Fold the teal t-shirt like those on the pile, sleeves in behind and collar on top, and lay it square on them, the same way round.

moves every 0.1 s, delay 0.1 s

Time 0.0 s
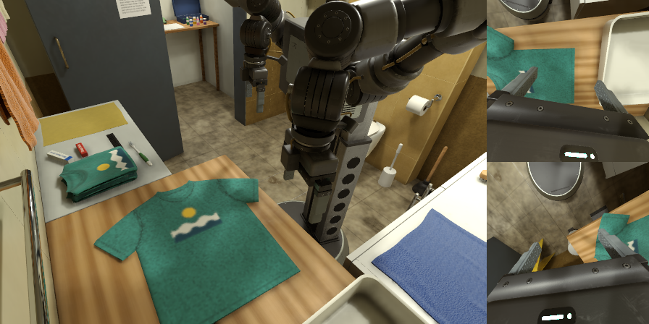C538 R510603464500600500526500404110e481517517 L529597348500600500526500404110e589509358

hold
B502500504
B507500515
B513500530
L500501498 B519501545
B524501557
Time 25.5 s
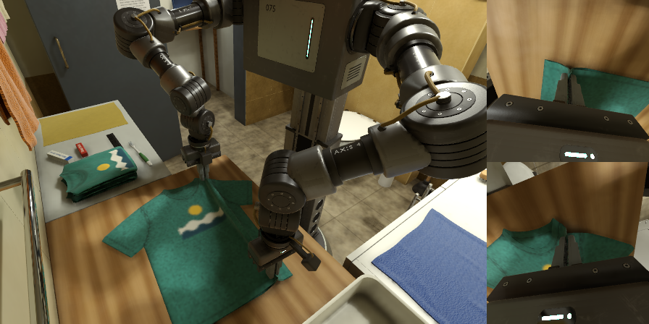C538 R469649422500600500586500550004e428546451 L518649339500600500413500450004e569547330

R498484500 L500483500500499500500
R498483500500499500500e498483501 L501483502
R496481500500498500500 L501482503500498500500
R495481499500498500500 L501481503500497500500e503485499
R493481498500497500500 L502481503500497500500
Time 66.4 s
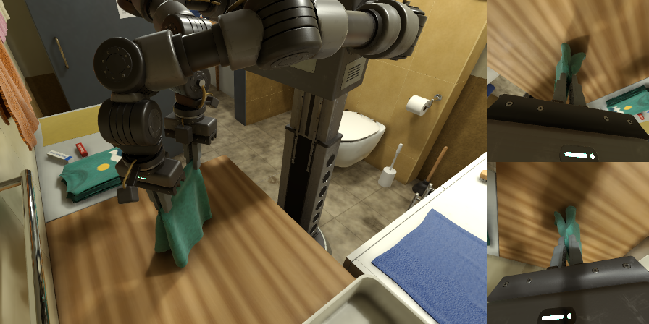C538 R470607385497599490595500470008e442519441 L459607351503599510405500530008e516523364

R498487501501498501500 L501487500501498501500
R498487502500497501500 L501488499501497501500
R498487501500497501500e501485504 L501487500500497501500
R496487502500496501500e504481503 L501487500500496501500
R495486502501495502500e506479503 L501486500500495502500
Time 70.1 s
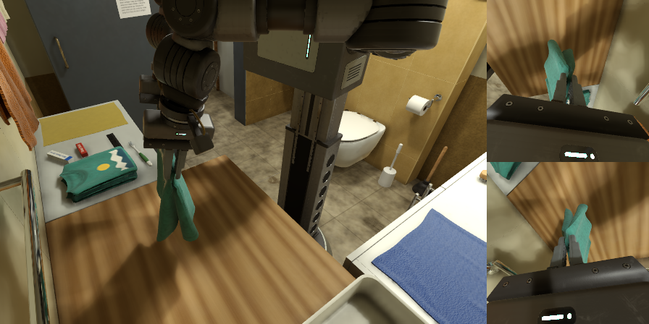C538 R455586387481597483592524530008e442497449 L466586353474596503408476470008e545513342

B500500470
R497500502 L498500502 B500500455
B500500442
R497500504 L497499503 B500500433
L498499502 B500500429
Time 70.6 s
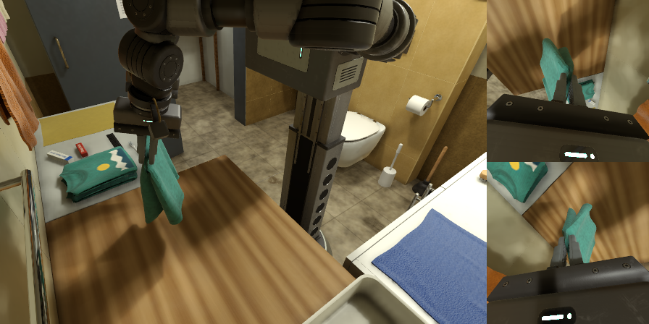C538 R442587402478597486596524516008e439497464 L448587367474596507404476484008e527513345

B500500428
B500500430
R501499500 B500500437
B500500448
B500500462
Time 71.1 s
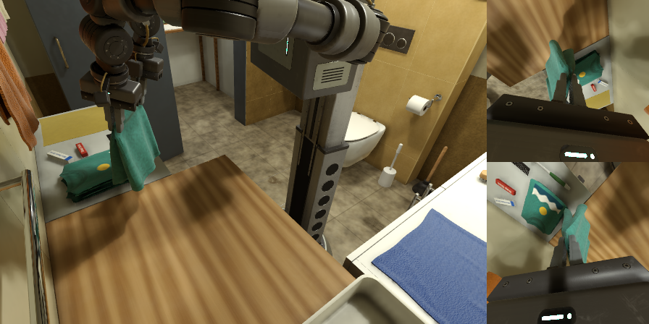C538 R426587434475597491597524492008e438497494 L423586398477596513403476508008e494513357

R501500498 B500500477
L502500497
R502499496 L503500496
R502499498
hold
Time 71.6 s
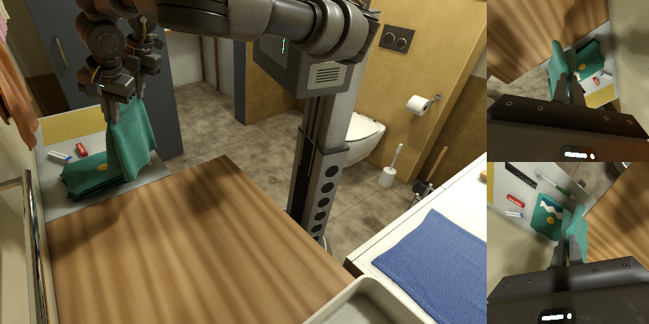C538 R423586440475597493596524486008e440498503 L419586405478596514404476514008e484513361

R500500502 L499499501
hold
hold
hold
hold
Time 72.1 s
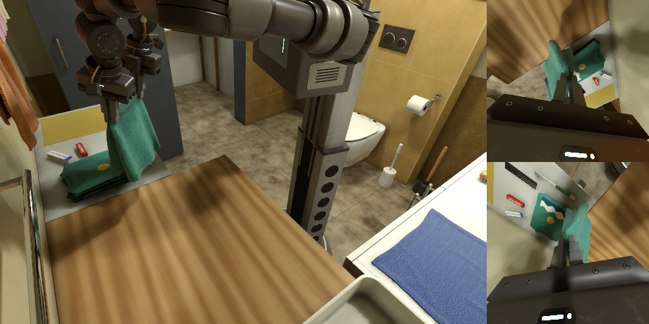C538 R423586441475597493596524486008e440497502 L418586405478596514404476514008e485513361

hold
hold
hold
hold
hold
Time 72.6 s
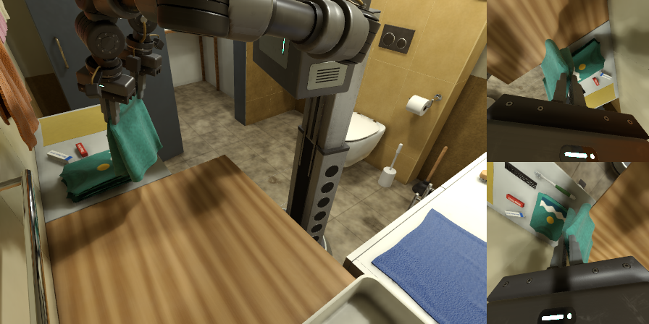C538 R423586440475597493596524486008e440498502 L418586405478596514404476514008e485513361

hold
hold
hold
hold
hold
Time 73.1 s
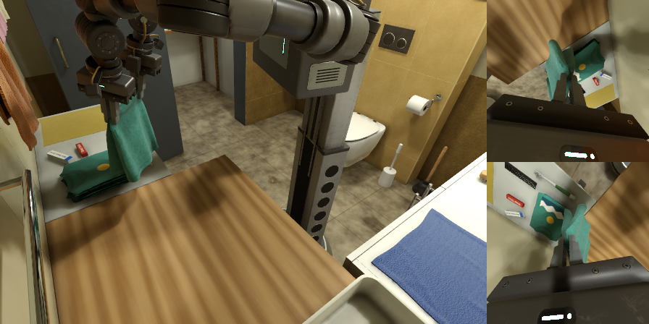C538 R423586440475597493596524486008e440498502 L419586405478596514404476514008e485513361

hold
hold
hold
hold
hold
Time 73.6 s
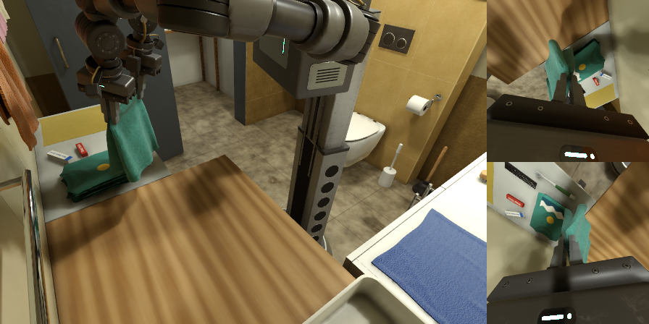C538 R423586440475597493596524486008e440497502 L419586405478596514404476514008e485513361

hold
hold
hold
hold
hold
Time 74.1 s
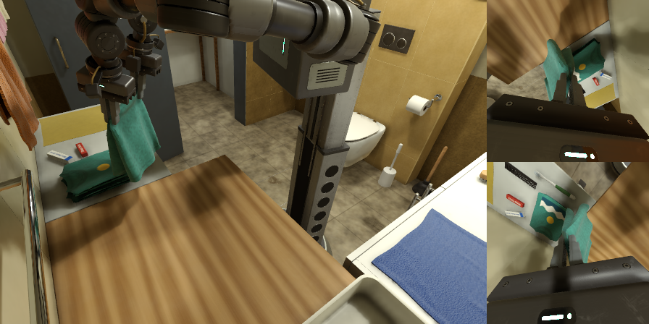C538 R423586440475597493596524486008e440497502 L419586405478596514404476514008e485513361

hold
hold
hold
R495500503500497501500 L498500503500497501500
R489500506500494502500 L496500505500494502500
R484500508500493503500 L494500507500493503500
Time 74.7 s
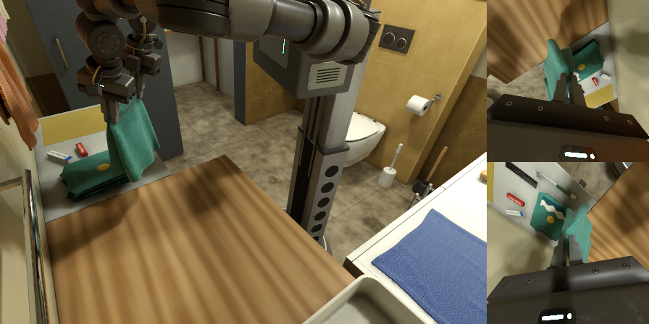C538 R422587441474596492596525489008e440497503 L418586405476596514404475511008e484513361

R483500508500493504500 L493500507500493504500
R482500507500493504500 L492500506500492504500
R482500505500492504500 L492500505500492504500
R482500504500492505500 L491500504500492504500
R482500504500492505500 L491500504500492505500
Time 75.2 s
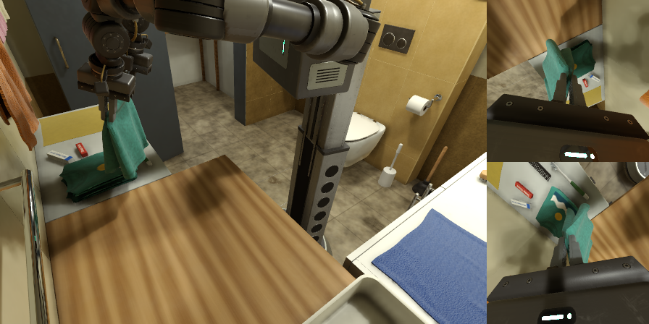C538 R414587444470595489595531501007e437498508 L414587409469594510405469498008e483514363

R480500505500492505500 L490500505499492505500
R479501504500492505500 L490500505499492505500
R478501504499492506500 L489501505499492505500
R477500503499491506500e496501511 L488501504499491506500
R474500502499490506500e496501512 L486501504499490507500
